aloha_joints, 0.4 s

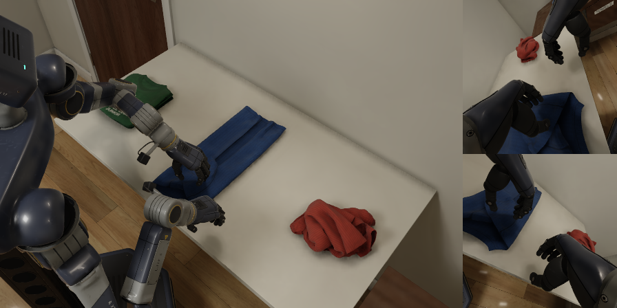R joints 54 38 -83 127 31 -88 22, 388 -86 882, 0 0 -100, 87 50 0, 39, tips 15 20 124, 21 74 125, 4 74 125, -13 75 122, -28 77 109. L joints 50 51 -90 127 34 -84 37, 384 70 882, 0 1 -100, -87 50 0, 40, tips 15 -20 124, 21 -74 126, 4 -74 125, -13 -74 122, -28 -77 109. Torso joints 533. Base. Camera 322 -686 1897, 15 62 -77, 97 -24 0
[0.865, 0.896, -1.564, 2.217, 0.596, -1.458, 0.652, 0.41, 0.015, -0.020, 0.124, 0.021, -0.074, 0.126, 0.004, -0.074, 0.125, -0.013, -0.074, 0.122, -0.028, -0.077, 0.109, 0.945, 0.664, -1.444, 2.223, 0.541, -1.543, 0.384, 0.41, 0.015, 0.020, 0.124, 0.021, 0.074, 0.125, 0.004, 0.074, 0.125, -0.013, 0.075, 0.122, -0.028, 0.077, 0.109, 0.533, 0.000, 0.000, 0.000]

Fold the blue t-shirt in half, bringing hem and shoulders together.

[0.866, 0.896, -1.564, 2.215, 0.596, -1.456, 0.651, 0.42, 0.015, -0.019, 0.124, 0.021, -0.074, 0.126, 0.004, -0.075, 0.125, -0.013, -0.074, 0.122, -0.028, -0.077, 0.109, 0.943, 0.665, -1.443, 2.220, 0.542, -1.542, 0.383, 0.41, 0.015, 0.020, 0.124, 0.021, 0.074, 0.125, 0.004, 0.074, 0.125, -0.013, 0.075, 0.121, -0.028, 0.077, 0.109, 0.533, -0.010, -0.051, 0.211]
